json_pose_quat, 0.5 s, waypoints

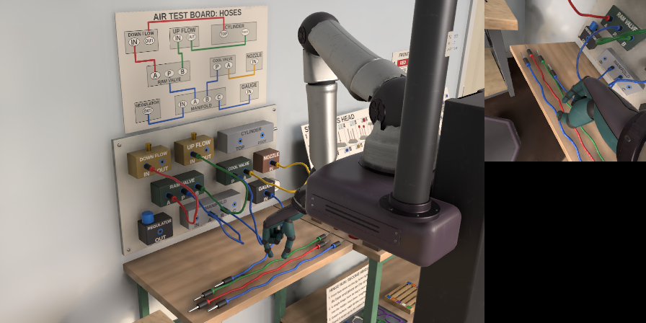R 389 -23 924, -13 11 -99, 83 56 -5, 10, tips 15 29 124, 15 64 126, 6 44 74, -10 40 66, -22 40 59. Base. Camera -405 790 1604, 71 -61 -35, -66 -75 0
{"arm": {"position": [0.389, -0.023, 0.924], "rotation": [0.082, -0.471, -0.878, -0.018], "gripper": 0.010, "thumb": [0.015, 0.029, 0.124], "index": [0.015, 0.064, 0.126], "middle": [0.006, 0.044, 0.074], "ring": [-0.010, 0.040, 0.066], "little": [-0.022, 0.040, 0.059]}, "base": [0.000, 0.000, 0.000]}

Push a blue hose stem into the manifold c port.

{"arm": {"position": [0.390, 0.042, 0.907], "rotation": [0.196, -0.614, -0.749, -0.154], "gripper": 0.009, "index": [0.015, 0.064, 0.125], "ring": [-0.010, 0.041, 0.065], "little": [-0.021, 0.040, 0.059]}}
